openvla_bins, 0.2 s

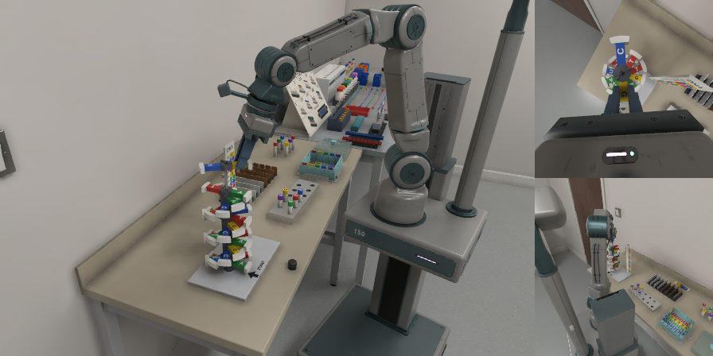R -61 -38 889, -35 87 36, -25 -45 86, 14. Base. Camera 1491, 2 -89 -46

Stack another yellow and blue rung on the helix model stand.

128 140 134 128 128 128 0 128 128 128
